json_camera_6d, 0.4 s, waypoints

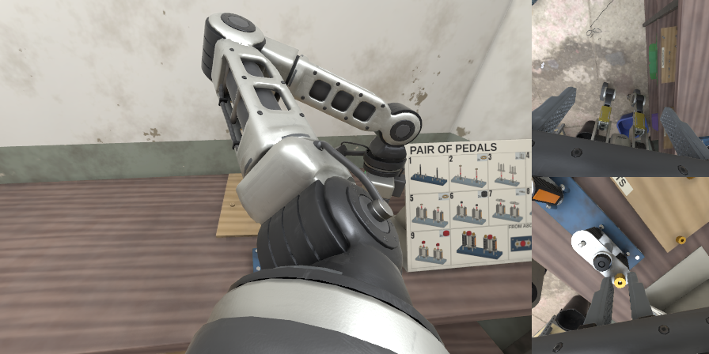R 219 88 471, 0 85 52, 44 -47 76, 20. L -426 130 -19, 0 85 52, 27 -50 82, 110. Base. Head -74 32. Camera 458, 0 -85 -52
{"right": {"position": [0.219, 0.088, 0.471], "rotation": [-0.899, -0.227, 0.374, 0.438, -0.473, 0.765], "gripper": 0.020}, "left": {"position": [-0.426, 0.130, -0.019], "rotation": [-0.964, -0.140, 0.228, 0.268, -0.504, 0.821], "gripper": 0.110}, "base": [0.000, 0.000, 0.000], "head": [-1.299, 0.550]}

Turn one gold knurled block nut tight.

{"right": {"position": [0.219, 0.088, 0.471], "rotation": [-0.936, -0.183, 0.301, 0.352, -0.492, 0.796], "gripper": 0.008}, "left": {"position": [-0.426, 0.130, -0.019], "rotation": [-0.964, -0.140, 0.228, 0.267, -0.504, 0.821], "gripper": 0.110}, "base": [0.000, 0.000, 0.000], "head": [-1.297, 0.550]}
